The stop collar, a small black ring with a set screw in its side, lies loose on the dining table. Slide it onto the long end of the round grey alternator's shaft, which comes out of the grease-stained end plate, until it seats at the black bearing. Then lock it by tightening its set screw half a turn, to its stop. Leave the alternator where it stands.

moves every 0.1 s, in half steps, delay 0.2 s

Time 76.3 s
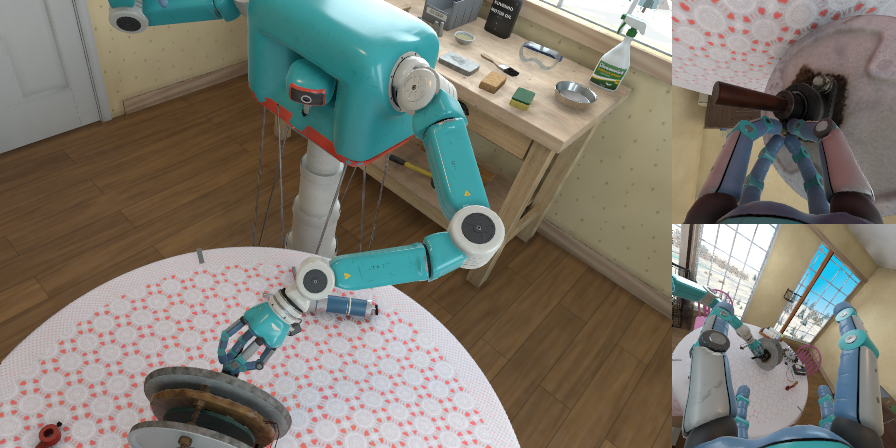C546 R429592488543508410412527461126t500427623i572500623m500572623r428500623e392649570 L479707359435559452576556466012t500515623i513500622m500490620r490500620e583658399

L502496500i501500500m500499500
L502494500i501500500
L502494502t500501500i501500500m500499501r499500501
L500494502i502500500m500497502r497500502
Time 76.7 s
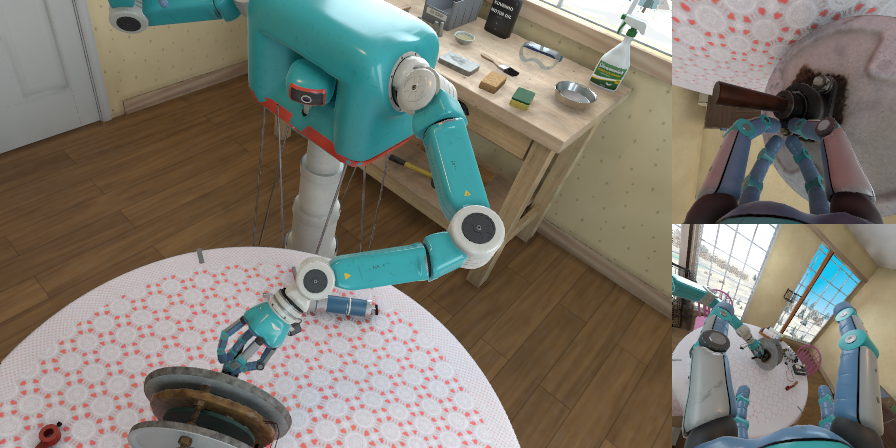C546 R429592488543508410412527461126t500427623i572500623m500572623r428500623e392649570 L479707359435559452576556466014t500516623i515500622m500489620r488500620e583657399

L500492502500496500500m500496502r496500502
L500488500500490500500m500496502r496500502
L500488500498484498500r497500501
L498492500498476498500t500501501i501500501m500498501
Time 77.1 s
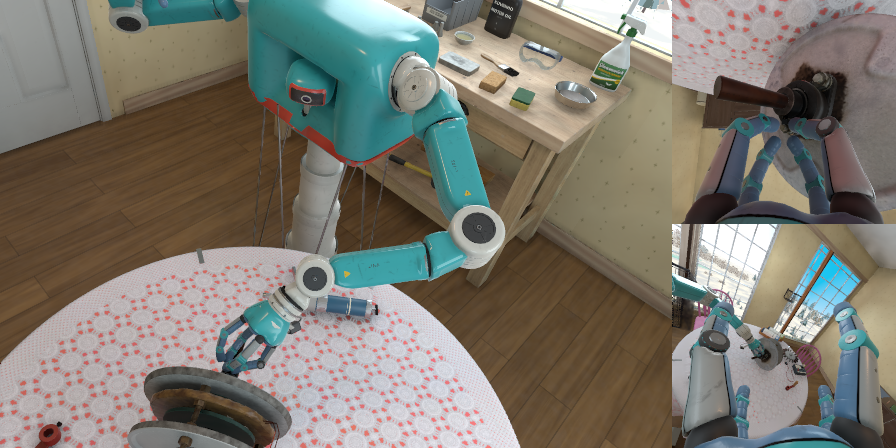C546 R429592488543508410412527461126t500427623i572500623m500572623r428500623e392649570 L479705359437559450577556469018t500516623i516500622m500485622r485500622e583658400

L496494503498470500500
L498494502498464498500
L498496500498462498500e460526505
L498496500496462499500
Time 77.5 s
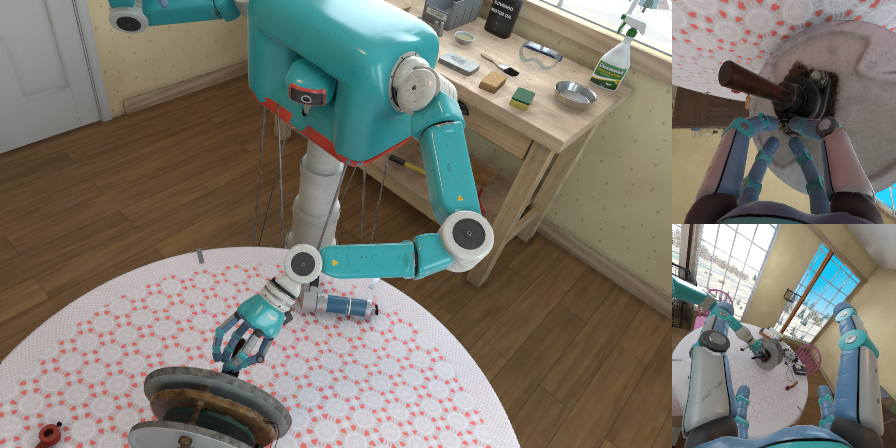C546 R430592488543508410412527461126t500427623i572500623m500572623r428500623e392649570 L479704359450559437582555486020t500517623i518500623m500483623r483500623e578664401

L498498502496462499500
L498496502498462498500
L500496502498462498500
L498496500496462499500
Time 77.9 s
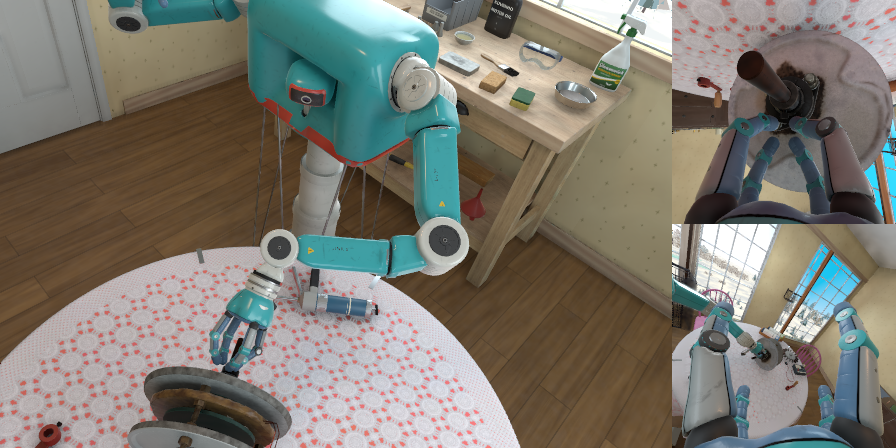C546 R430592488543508410412527461126t500427623i572500623m500572623r428500623e392649570 L479704358470558424584554508021t500517624i518500623m500483623r483500623e567669402

L498498502496462499500
L498498502498462498500
L498498502498462498500
L498496500498462498500
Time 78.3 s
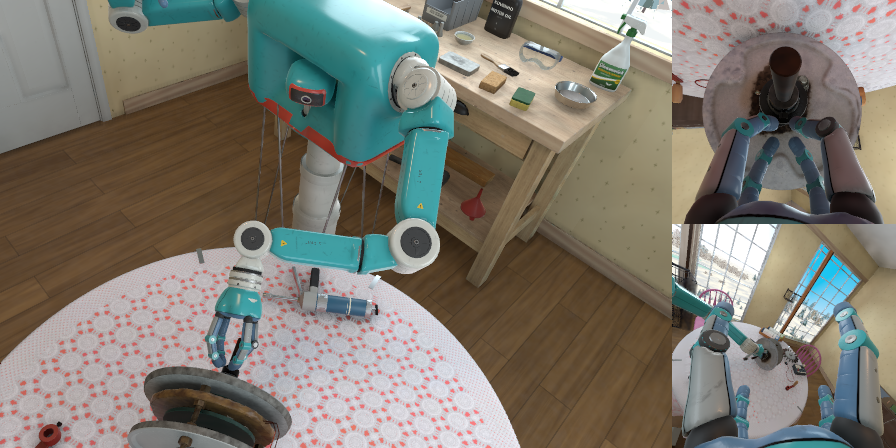C546 R429592488543508410412527461126t500427623i572500623m500572623r428500623e392649570 L479704358494556417578554531021t500517624i518500623m500483623r483500623e555673405

L500498500498464498500
L498498500496464499500
L498498502496462499500
L498498502498462500500
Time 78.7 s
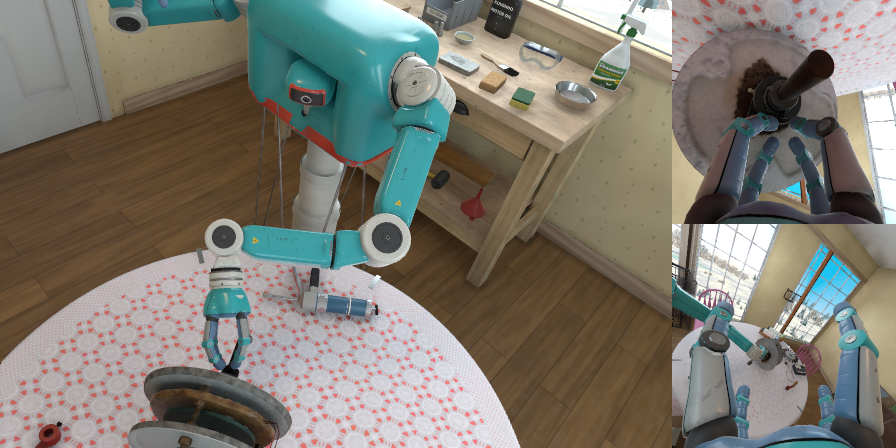C546 R429592488543508410412527461126t500427623i572500623m500572623r428500623e392649570 L479704358518554418567554550021t500517624i518500623m500483623r483500623e542674409

L498500502498466500500
L498502502498468498500
L498504502498474498500
L500506502498484500500
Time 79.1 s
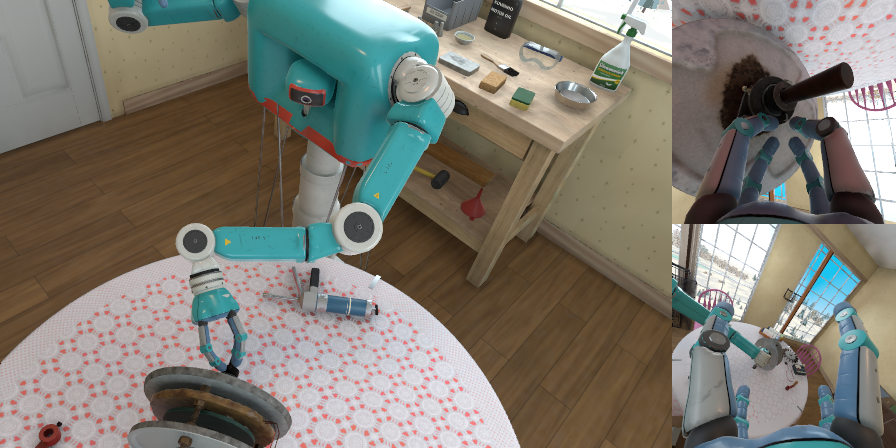C546 R429592488543508410412527461126t500427623i572500623m500572623r428500623e392649570 L479705359540553425552555566021t500517624i518500623m500483623r483500623e529671414

L502504502500492500500
hold
hold
L500498502500500502500t500497499i497500499m500502500r502500500
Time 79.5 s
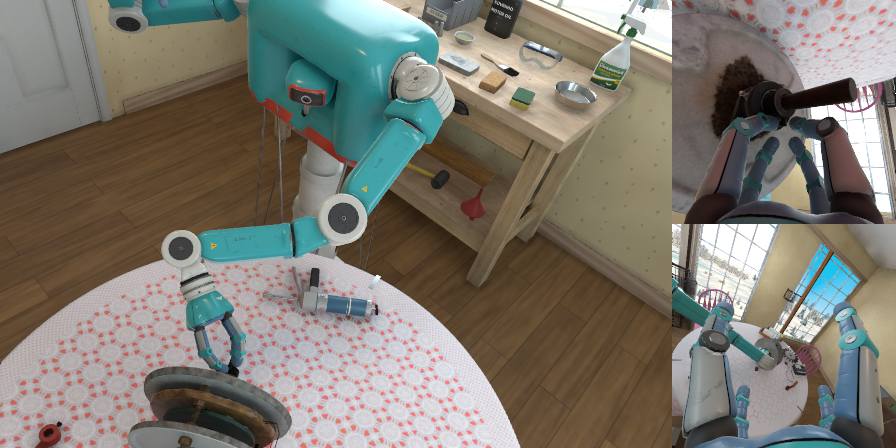C546 R429592488543508410412527461126t500427623i572500623m500572623r428500623e392649570 L480706359546552428547555570021t500517624i518500623m500483623r483500623e525670417

Li496500498m500503499r503500499
L502498500t500495498i493500497m500506497r506500497
L502498500t500499500i499500500m500501500r501500500
Lt500497499i496500499m500504499r504500499
Lm500503499r503500499
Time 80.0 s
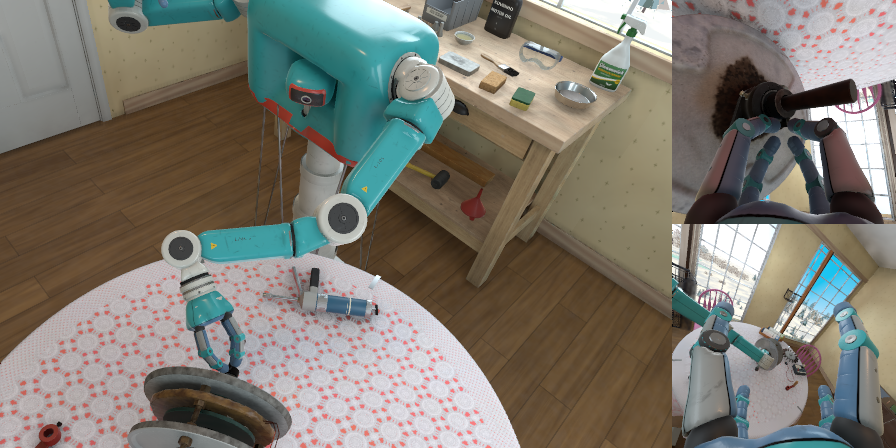C546 R429592488543508410412527461126t500427623i572500623m500572623r428500623e392649570 L480706359546553428546555570013t500514622i513500622m500487621r487500621e525670417

Lt500497498i495500498m500504498r504500498
Lt500497499m500503499r503500499
L502498502500508500500
L502498502500518502500
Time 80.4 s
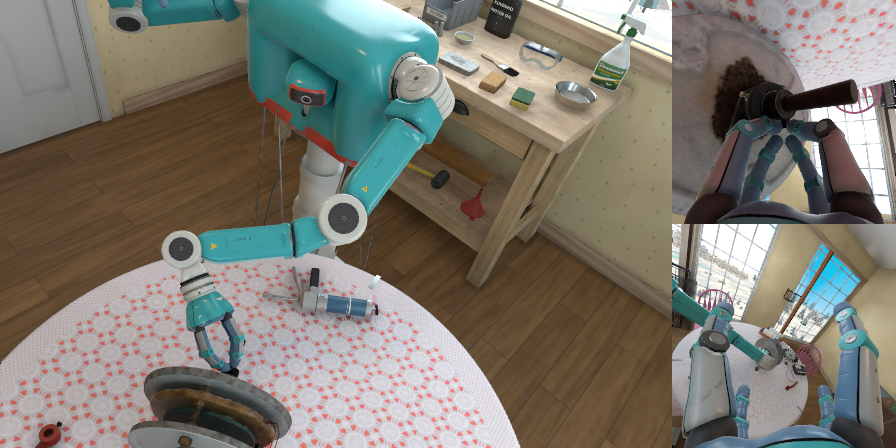C546 R429592488543508410412527461126t500427623i572500623m500572623r428500623e392649570 L480707359546553428546555570009t500513622i512500622m500490620r490500620e525670417

L504498501500526502500t500497499e547510478
L504498501502530502500m500501500r501500500
L504498501502534502500
L502498500502536502500
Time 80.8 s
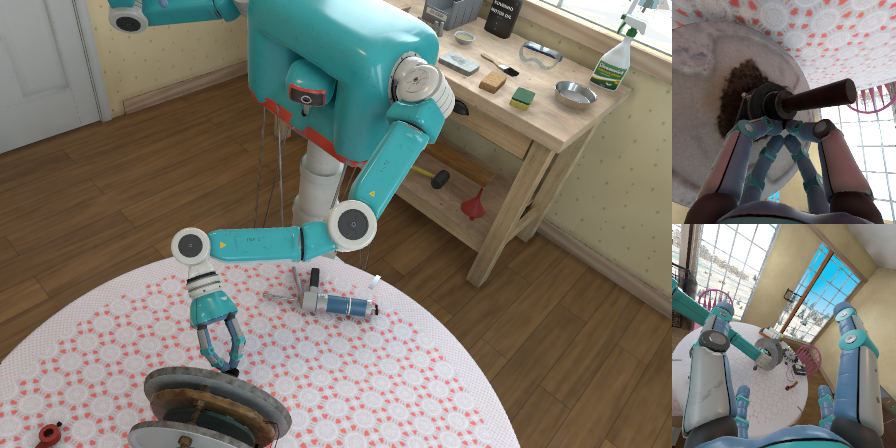C546 R429592488543508410412527461126t500427623i572500623m500572623r428500623e392649570 L480707359534553423556555562007t500512622i512500622m500491620r491500620e534673413

L504496499502534500500t500497499i497500499m500501499r501500499
L504496499502534500500
L504498497502536502500
L504498497502536502500m500501500r501500500
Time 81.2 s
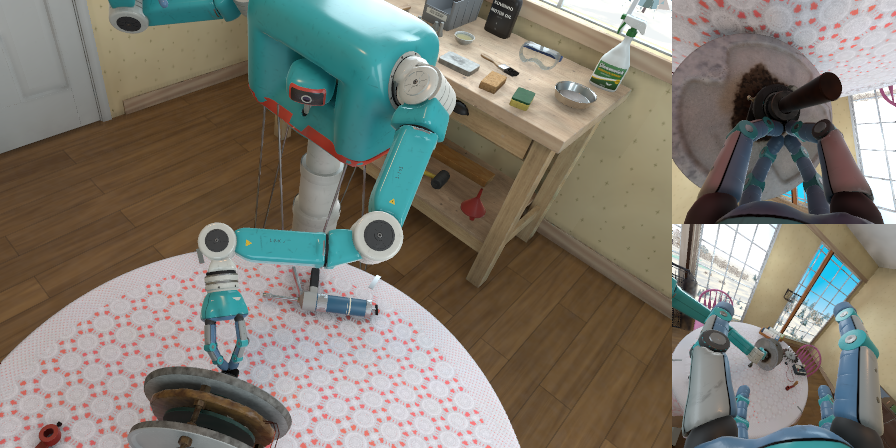C546 R430592488543507410412527461126t500427623i572500623m500572623r428500623e392649570 L479707359513555418570554547006t500511622i511500621m500492620r492500620e546674409

L504496497502534502500
L504498497502534502500
L504498497502536502500
L504498497502536502500
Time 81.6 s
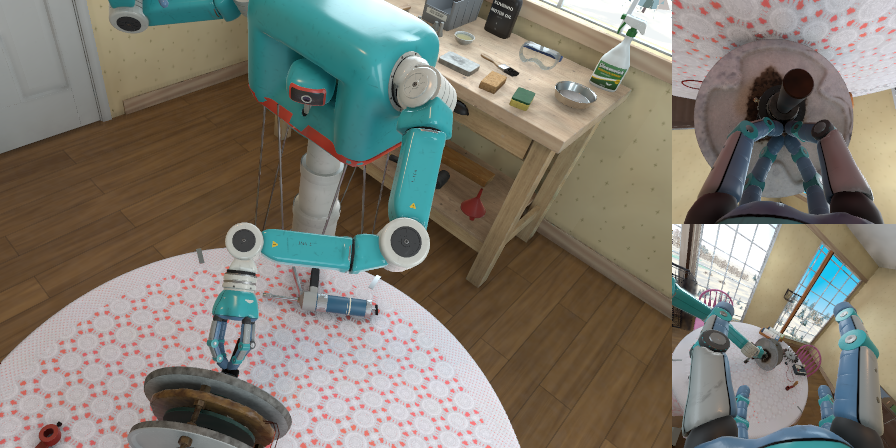C546 R430592488543507410412527461126t500427623i572500623m500572623r428500623e392649570 L479707359490557418579554528006t500511622i511500621m500492621r492500621e559673405

L504498497502536502500t500499499i498500499m500500501r500500501e550478485
L504496497502536502500t500499500i499500500
L504498497502534502500t500500501m500499500r499500500
L502498498502534502500m500499500r499500500
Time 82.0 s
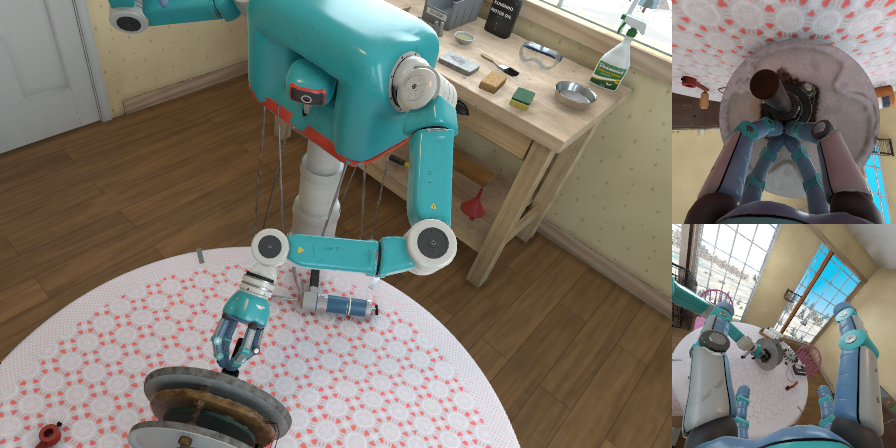C546 R430592488543507410412527461126t500427623i572500623m500572623r428500623e392649570 L479707359468558425584554506006t500511622i511500622m500491621r491500621e570669403

L502498498502536502500t500501500i500501500m500498500r498500500
L504498497502536502500m500498501r498500501
L504498497502534502500m500498501r498500501
L502498498502532502500t500501501i501500500
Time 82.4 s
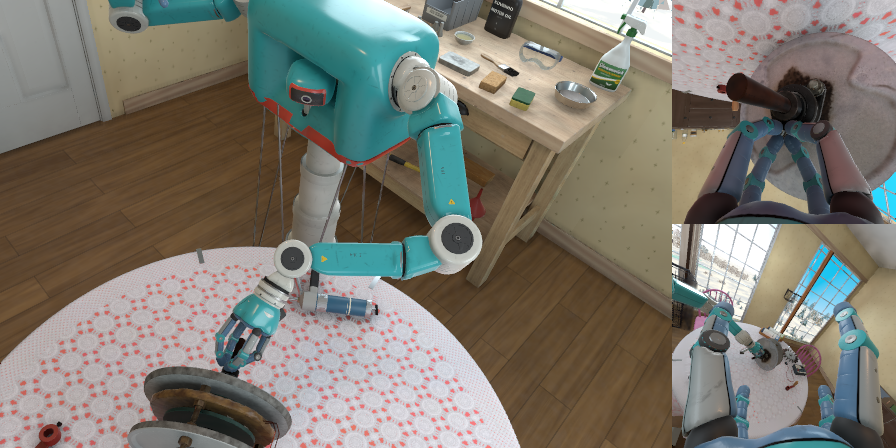C546 R430592488543507410412527461126t500427623i572500623m500572623r428500623e392649570 L479707359449558437582555485008t500511622i512500622m500490621r490500621e579664401

L502496500502524502500t500499500i498500499m500501499r501500499
L502496500500516502500m500502499r502500499
L502498500500510500500i497500499
Li498500499
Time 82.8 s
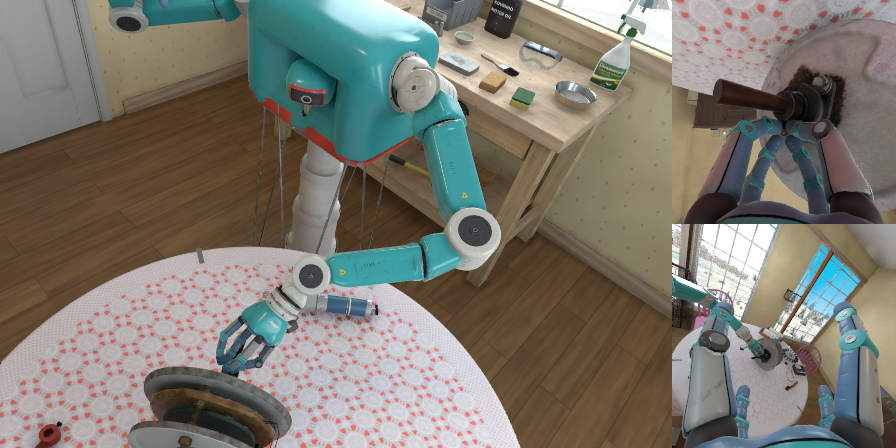C546 R429592488543507410412527461126t500427623i572500623m500572623r428500623e392649570 L479707359436559450577556469009t500512623i512500622m500489622r489500622e583658400

Li499500500m500499501r499500501
hold
L500496500t500501500i500500501
Lt500501500i500500499m500500499r500500499
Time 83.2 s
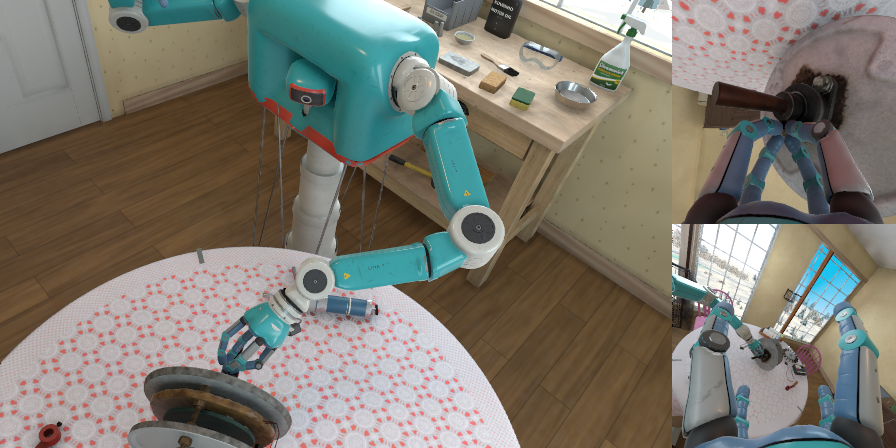C546 R429592488543508410412527461126t500427623i572500623m500572623r428500623e392649570 L479707359435559452576556467008t500511622i512500622m500490622r490500622e583658399

Li500500499m500500499r500500499
Lt500502500i502500499m500498499r498500499
Lt500503500i503500500m500497500r497500500
L500496502
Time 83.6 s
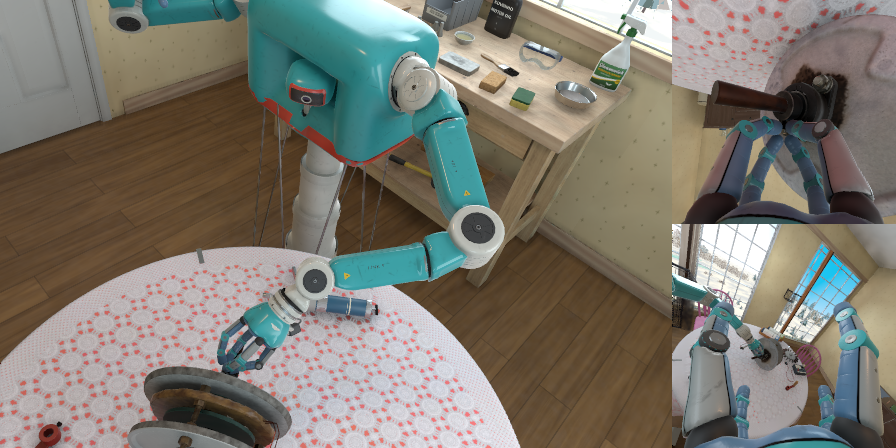C546 R429592488543508410412527461126t500427623i572500623m500572623r428500623e392649570 L479707359435559452576556467010t500513622i512500622m500490621r490500621e583657399

hold
Li501500500
hold
L502496502
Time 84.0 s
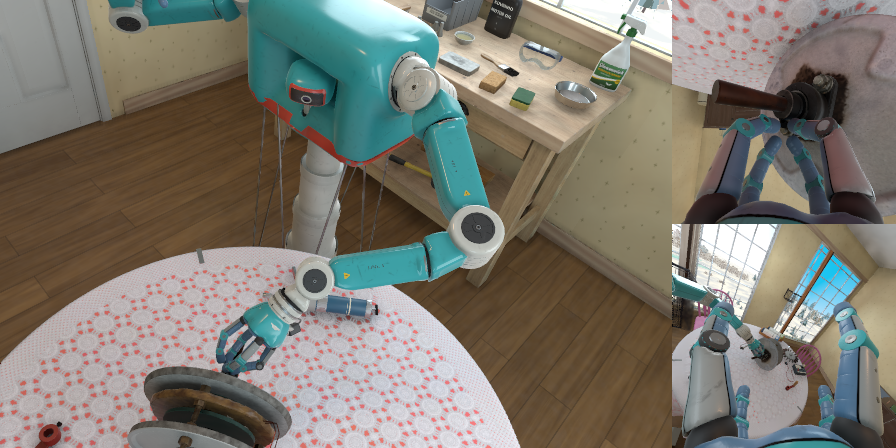C546 R429592488543508410412527461126t500427623i572500623m500572623r428500623e392649570 L479707359435559452576556467014t500515622i515500622m500487621r487500621e583657399

Lt500501500m500499500r499500500
L502494502m500498501r498500501
Li501500500m500497501r497500501
L500490502500496500500t500501501i502500501
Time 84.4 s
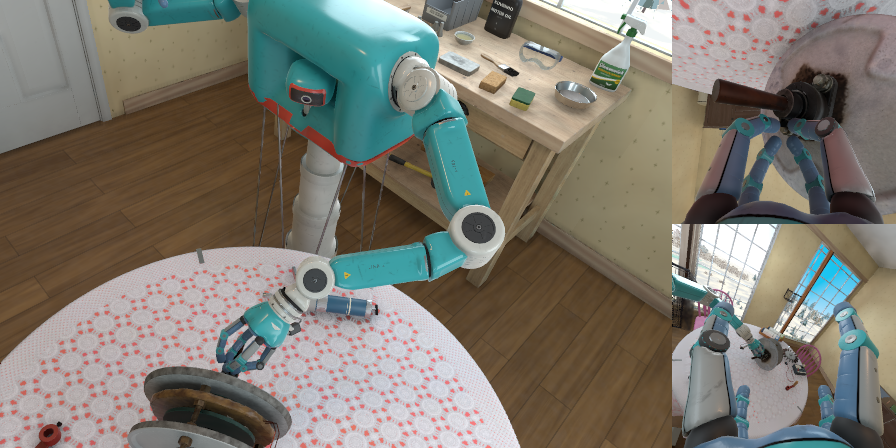C546 R429592488543508410412527461126t500427623i572500623m500572623r428500623e392649570 L479706359435559452576556467016t500516622i515500622m500486621r486500621e583657399

L500488500500490500500m500498501r498500501
L498490500498484500500m500498501r498500501
L498492500498476498500
L498494502498470498500
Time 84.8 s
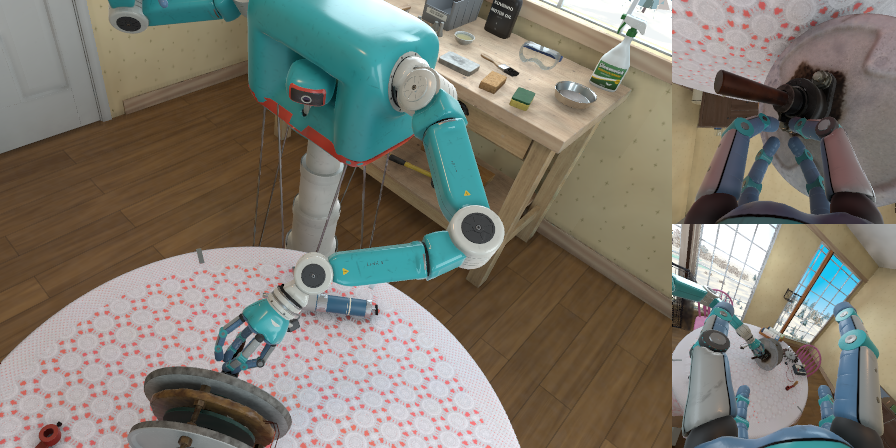C546 R430592488543508410412527461126t500427623i572500623m500572623r428500623e392649570 L479705359439559447578556472019t500517623i517500623m500484623r484500623e582659400

L498494500498466500500
L498498500498464498500e462524504
L498496500498462498500
L498496502496462499500
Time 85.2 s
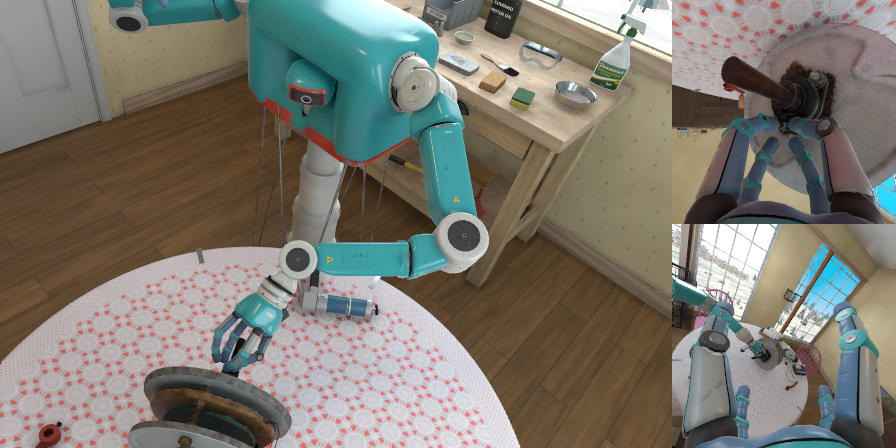C546 R430592488543508410412527461126t500427623i572500623m500572623r428500623e392649570 L479704358454558433583555491020t500517623i517500623m500483623r483500623e575665401

L500498502496464499500
L500498502498464498500
L498496502498462498500
L496496503498462498500
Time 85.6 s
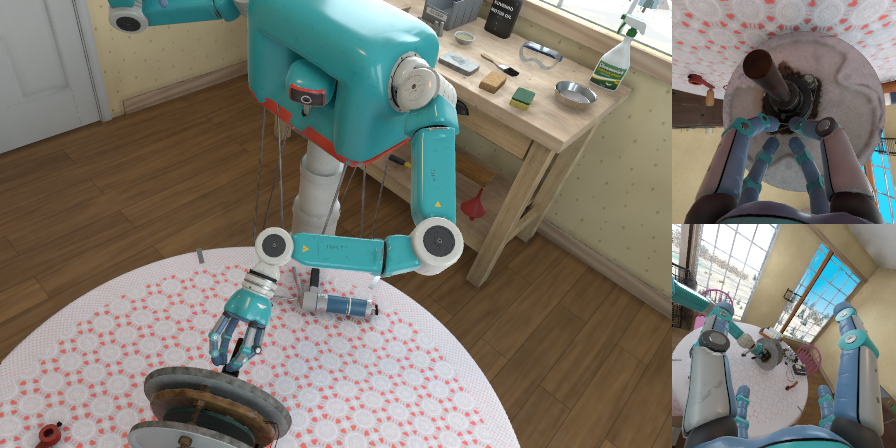C546 R430592488543508410412527461126t500427623i572500623m500572623r428500623e392649570 L479704358475557422583555513020t500517623i517500623m500483623r483500623e565670403

L498496500498464498500
L500498500498464498500
L498498502498464498500
L498498502498464498500
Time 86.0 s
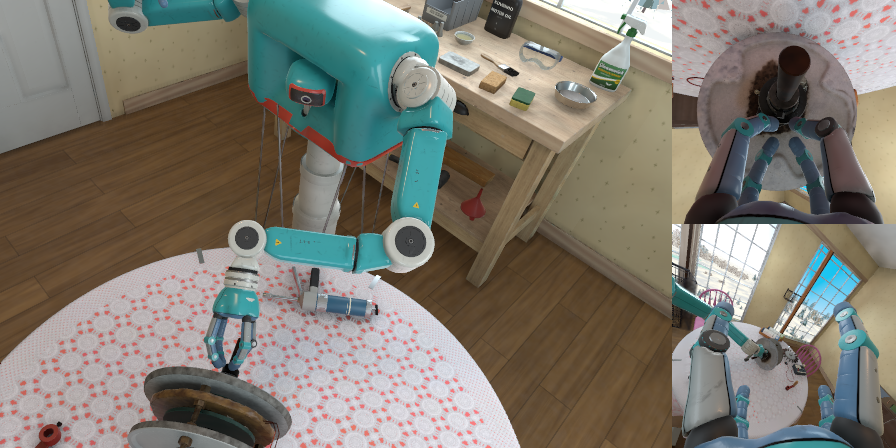C546 R429592488543508410412527461126t500427623i572500623m500572623r428500623e392649570 L479704358498556417576554535020t500517623i517500623m500483623r483500623e553673406

L498496500496464499500
L498498500496464499500
L498500502498464500500
L499500504498466500500
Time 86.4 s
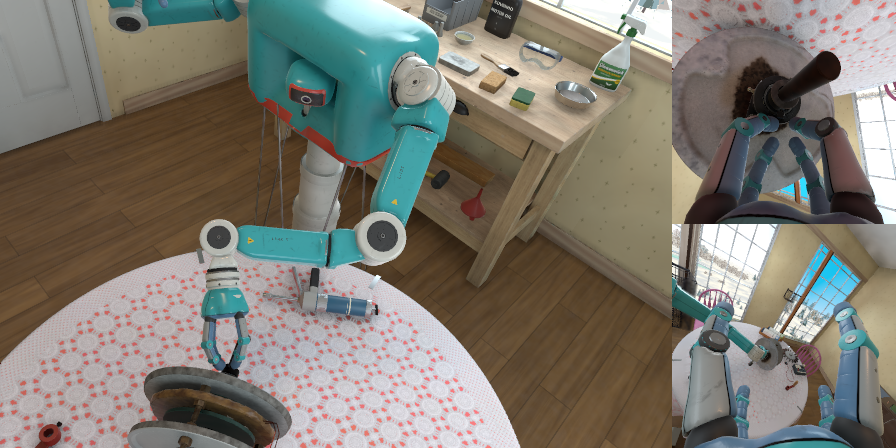C546 R429592488543508410412527461126t500427623i572500623m500572623r428500623e392649570 L479704358522554419565555553020t500517623i517500623m500483623r483500623e540673410

L498502502498470498500
L500504502500478498500
L500504502500486500500
L500502502
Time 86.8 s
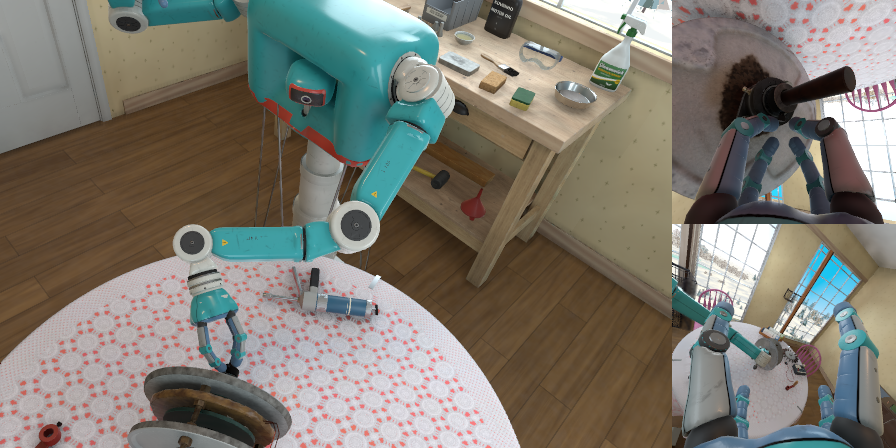C546 R429592488543508410412527461126t500427623i572500623m500572623r428500623e392649570 L479705359540553425552555566020t500517623i517500623m500483623r483500623e529671414

hold
L502498502500500500500
hold
hold
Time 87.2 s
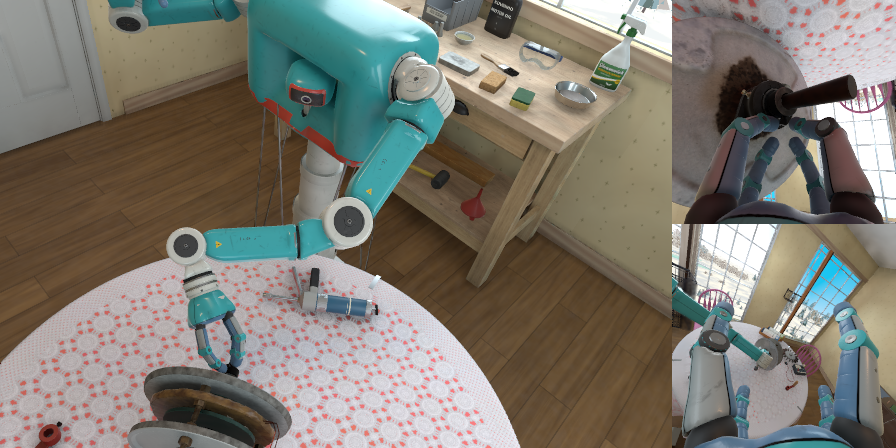C546 R429592488543508410412527461126t500427623i572500623m500572623r428500623e392649570 L479706359542553426549555567020t500517623i517500623m500483623r483500623e527671415

L500498502500506498500
L500498502499512494500
L502498500501518492500
L500498500500522490500
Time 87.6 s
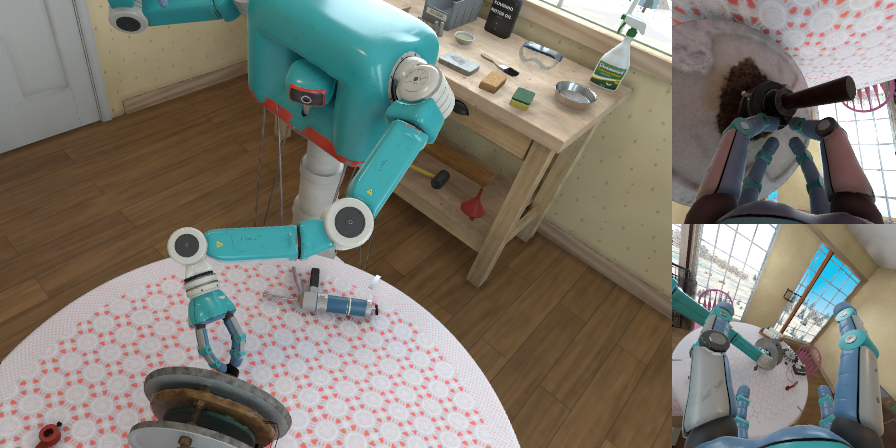C546 R429592488543508410412527461126t500427623i572500623m500572623r428500623e392649570 L479706359540552424554554565020t500517623i517500623m500483623r483500623e529672415

L500498502500522490500e524500486
L500498502500522490500
L500498502501518492500
L500498502501512494500
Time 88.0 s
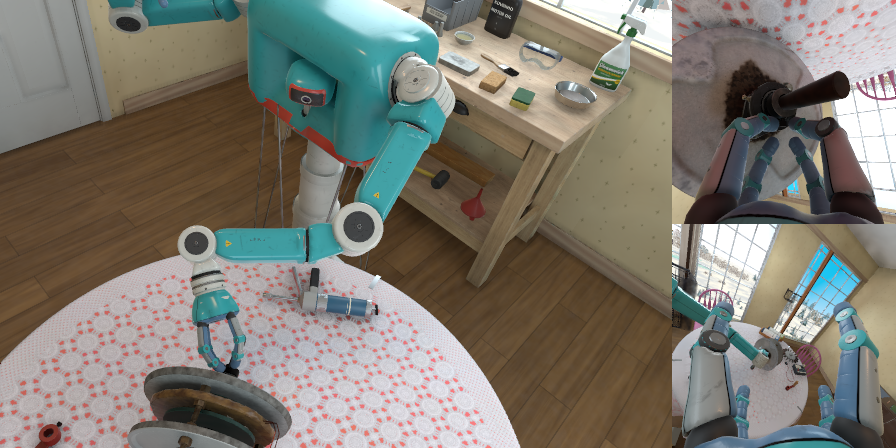C546 R429592488543507410412527461126t500427623i572500623m500572623r428500623e392649570 L479706359530550419568549555020t500517623i517500623m500483623r483500623e534672412

hold
hold
L502498500t500497500i497500500m500503500r503500500
L502498502498500502500t500496498i495500498m500505498r505500498
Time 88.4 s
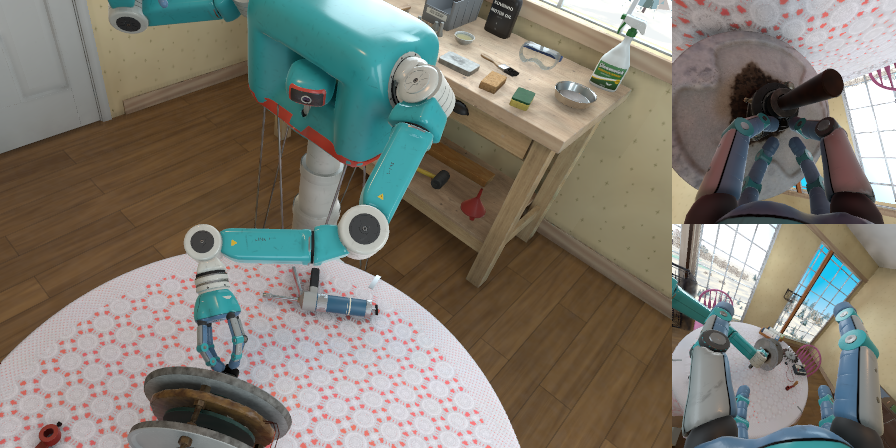C546 R429592488543507410412527461126t500427623i572500623m500572623r428500623e392649570 L478706359528549417572547552020t500517623i517500623m500483623r483500623e536672411

L502500502t500498500i497500500m500503500r503500500
Lt500497499i497500499m500504499r504500499
Li497500499m500503499r503500499
L502498502t500497498i496500498m500503498r503500498
Lt500497499m500502499r502500499
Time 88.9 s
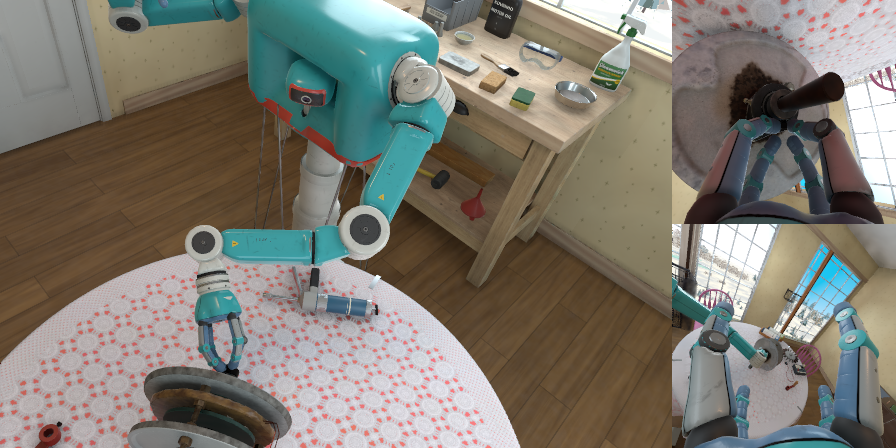C546 R429592488543508410412527461126t500427623i572500623m500572623r428500623e392649570 L479707359527549417571548551012t500513623i513500622m500487622r487500622e536673411

Li497500499
L500496502502502500500t500498500
L502496502502508502500
L504496501503516504500
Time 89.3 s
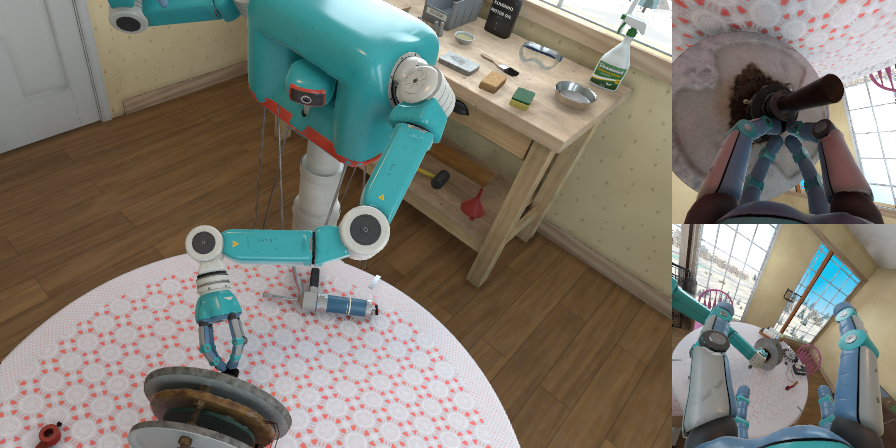C546 R429592488543508410412527461126t500427623i572500623m500572623r428500623e392649570 L479707359527549417572547551009t500512622i513500622m500490621r490500621e536673411

L504496499505526505500t500499499i498500499m500499500r499500500
L506498499507532507500i499500500m500498501r498500501
L506498501507534507500
L506498501507536505500t500500501i500499500
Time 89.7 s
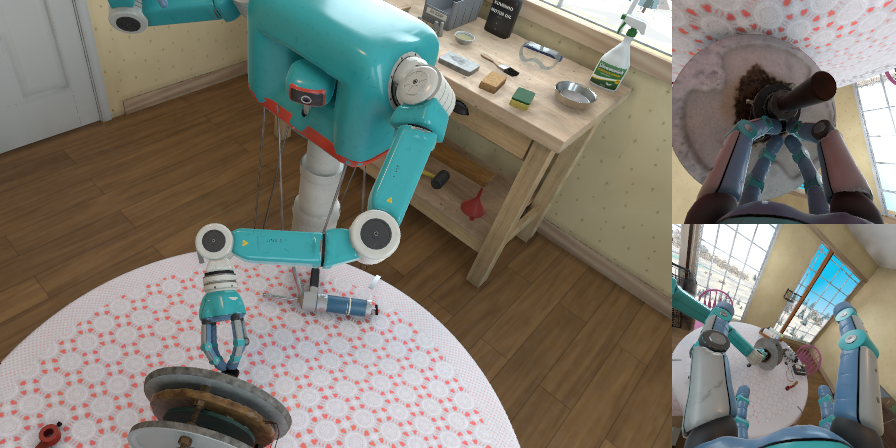C546 R429592488543508410412527461126t500427623i572500623m500572623r428500623e392649570 L479707359513552416577548542009t500512623i513500622m500489621r489500621e546673408

L506498501505538507500t500499500i498500499
L506496499505536507500
L504496499505536505500t500499499i499500499e558480484
L504498499505536503500
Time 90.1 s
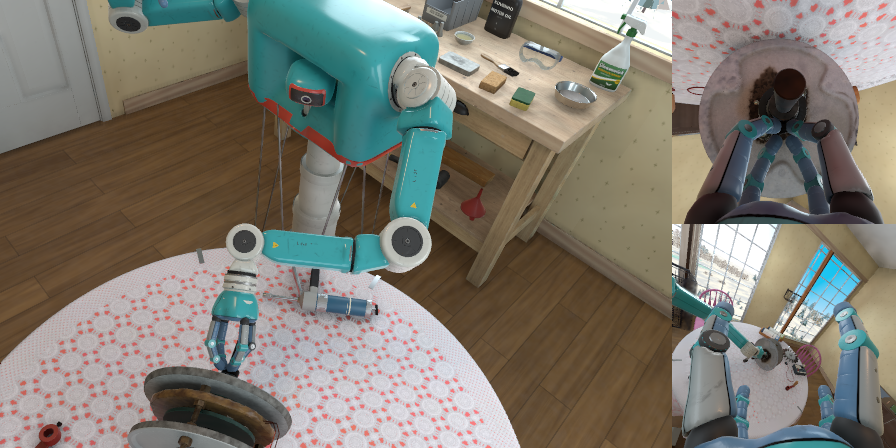C546 R429592488543507410412527461126t500427623i572500623m500572623r428500623e392649570 L479707359487556418583551522011t500512623i513500623m500488622r488500622e560672404

L504498499504538501500t500500499r499500501
L504498501504538501500t500500501m500499501
L504496501504538501500t500499500i497499499m500501500r501500500
L502498500504536501500t500497499i496499498m500502499r503500498
